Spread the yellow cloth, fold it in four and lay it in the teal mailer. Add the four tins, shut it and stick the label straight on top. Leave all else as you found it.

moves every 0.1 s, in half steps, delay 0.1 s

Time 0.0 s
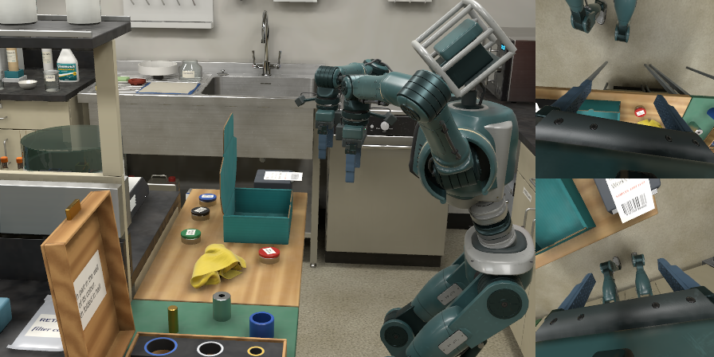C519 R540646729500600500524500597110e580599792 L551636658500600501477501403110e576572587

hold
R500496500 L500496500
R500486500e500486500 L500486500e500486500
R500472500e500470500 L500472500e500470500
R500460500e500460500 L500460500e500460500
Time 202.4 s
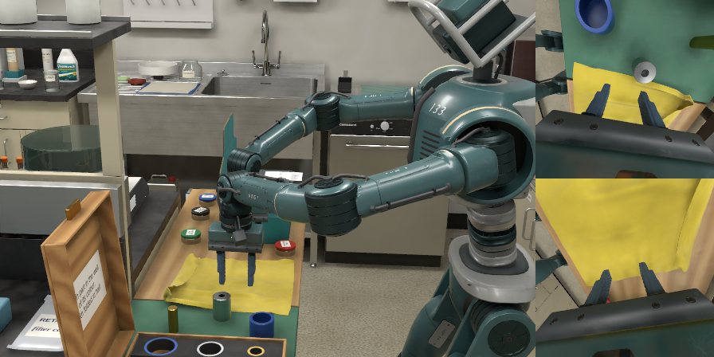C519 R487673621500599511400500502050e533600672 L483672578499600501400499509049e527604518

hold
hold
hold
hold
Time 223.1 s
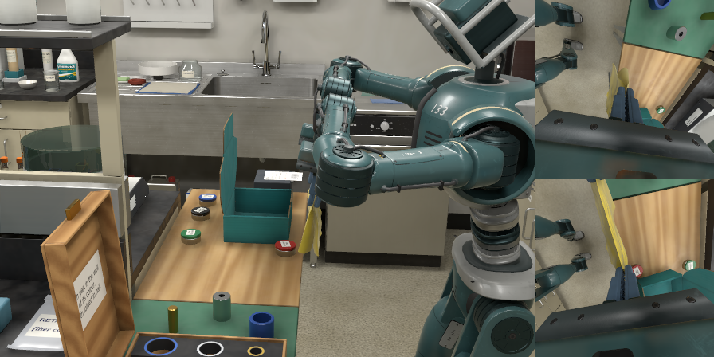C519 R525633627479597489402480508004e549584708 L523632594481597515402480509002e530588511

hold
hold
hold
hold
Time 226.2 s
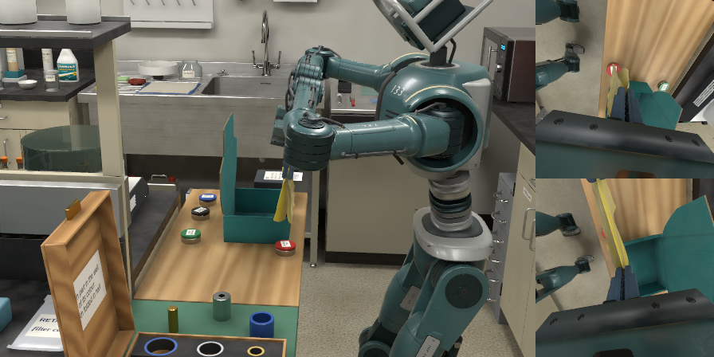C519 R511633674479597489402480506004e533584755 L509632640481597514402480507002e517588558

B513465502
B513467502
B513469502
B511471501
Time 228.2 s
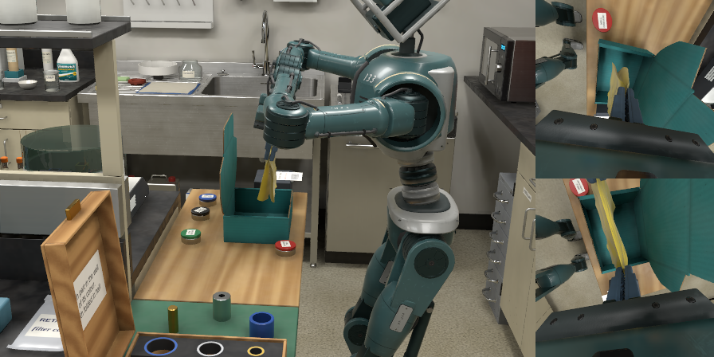C519 R500633707479597488402480505004e521584789 L498632674480597514402479506002e507588591

hold
hold
hold
hold
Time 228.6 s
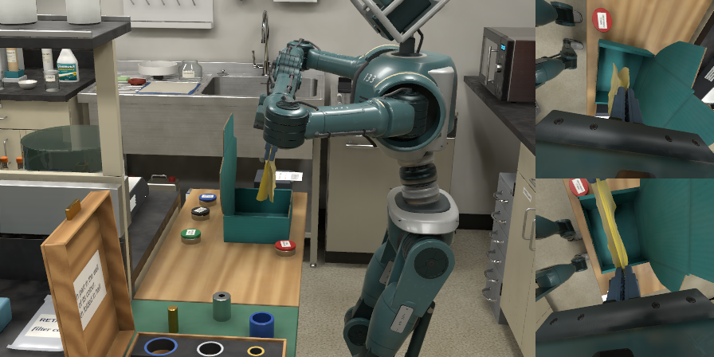C519 R500633708479597488402480505004e521584789 L498632674480597514402479506002e507588591

hold
hold
hold
hold
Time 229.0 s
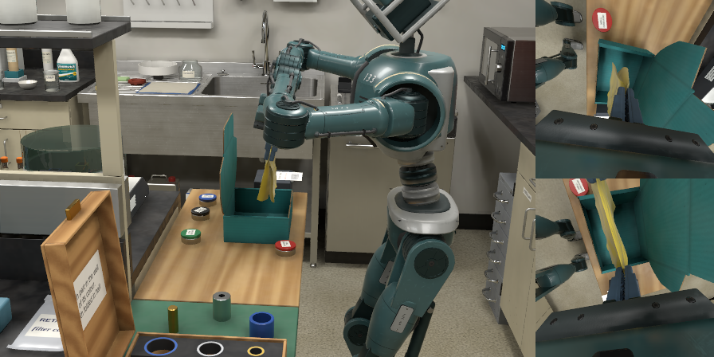C519 R500633708479597488402480505004e521584789 L498632674480597514402479506002e507588591

hold
R475516501502502512500 L475516500499500511500
R452532500503504522500 L450532501501500523500
R444542501502504527500 L442542501500502527500
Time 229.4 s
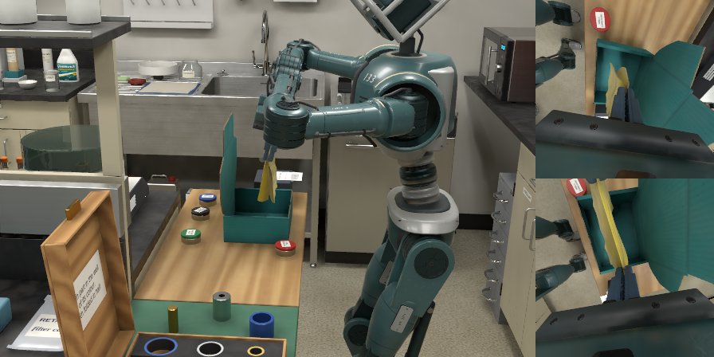C519 R498635708476596488403476505004e521585789 L496633674477596514403476506002e507588591

R446546500502504527500 L444546501500502527500
R454552502503502524500 L453554502501500525500
R462560499502502520500 L460560500502500520500
R473566500500502513500 L473564500502500512500
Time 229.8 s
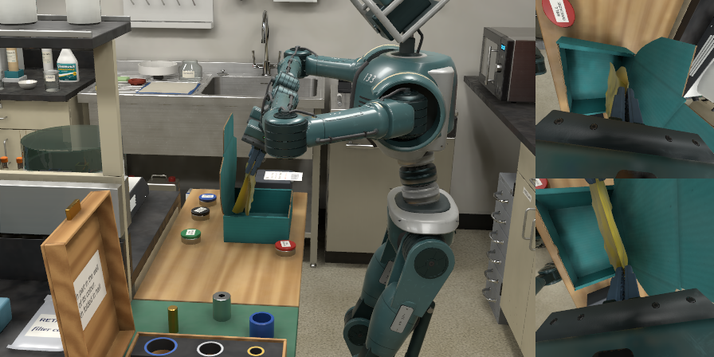C519 R487645708458590491409458506004e520590788 L485643674459590515409458506002e508594591

R483568499500500506500 L483568499500500506500
R499570498501500496500e498532492 L497570499499500496500
R515570500500502485500e498524492 L514570498499500484500
R529566497497502476500 L529566497499500475500
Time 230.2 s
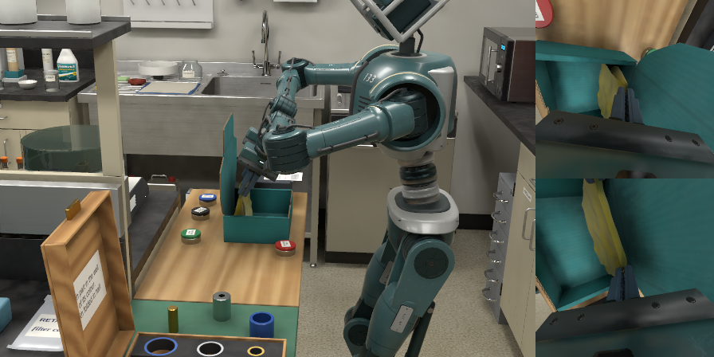C519 R483660707454589491411455506004e519599786 L481658674456589515411455506002e509602591

R539564496497500470500 L541564496497500471500e501518504
R543556497497500470500 L545558496497500470500e501516504
R546550498497500471500 L545550496497500471500
R543544497499500475500 L545542496499500475500
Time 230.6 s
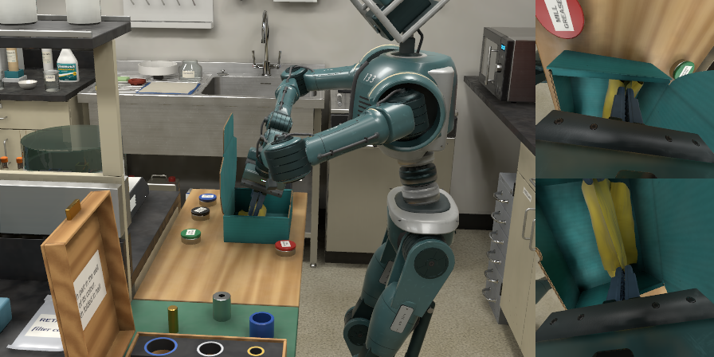C519 R491673707473596489404474507004e520604785 L489672673475596514404474507002e509607592

R541536496499500477500 L543536497499500477500
R541532498498498480500 L541532496498500480500
R537528497498500482516 L537528497498500482517
R523518499 L523516499
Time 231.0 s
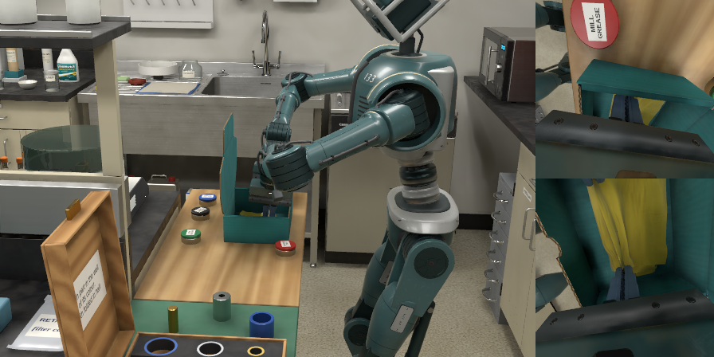C519 R501682706491599488401492507004e520609784 L499681673492599513401491507002e510612592

R508506500 L508504500499500496500
L502500499
hold
R502496499 L500496500
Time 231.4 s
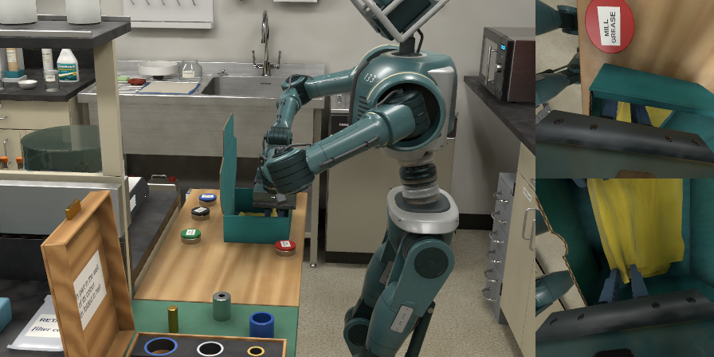C519 R504684706495599488400496507020e521610784 L502683673498599512400497507019e511613593

R504490499 L502490499
R504474501 L504474499
R502458499 L502458499
R497444499 L498444501
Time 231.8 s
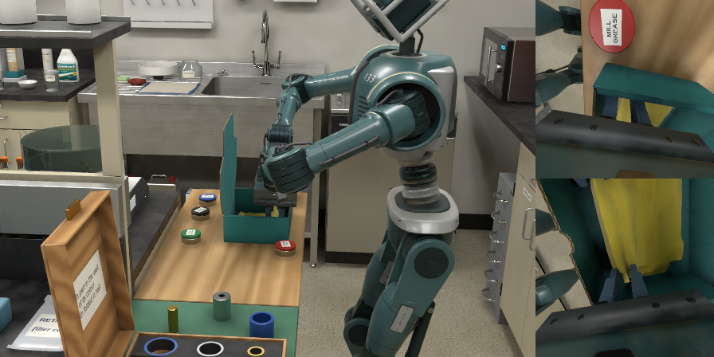C519 R505682706495599488400496507020e521609785 L502680672497599512400497507019e510612592

R494436502 L496438499
R494434502 L494436500
R496442501e497466503 L494442502
R499466498e496476501 L496466501
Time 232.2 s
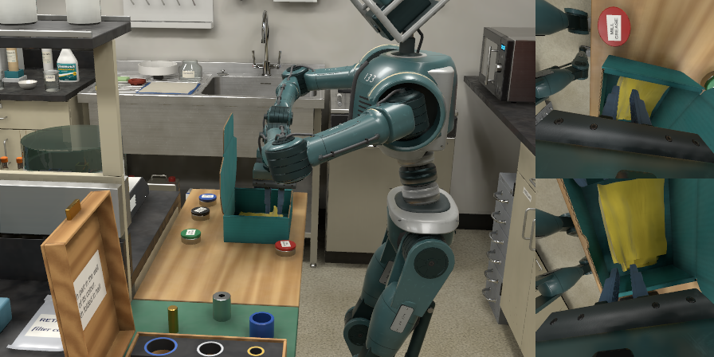C519 R504668706495599488400496507020e520603786 L501667672497599512400496507019e509606591

R499490498
hold
L500500500
R500498500 L500496500
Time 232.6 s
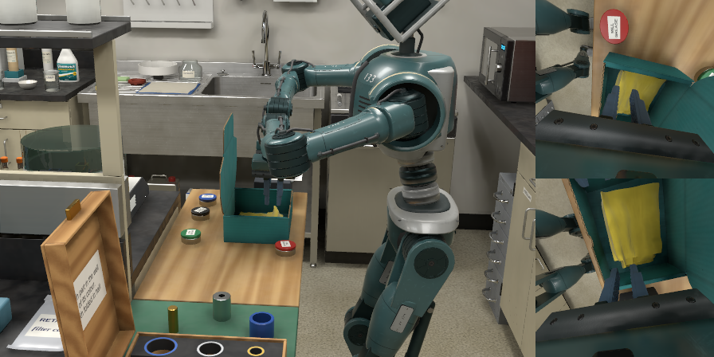C519 R503664706495599488400496507020e520600786 L501662673498599512400497507019e509604591

R500480500 L500480500
R499460504499498498540 L501464497500498500540e498476494
R500454527500494500540 L511474482504490499540e511482476
R498458553503490501540 L522496464506478500540
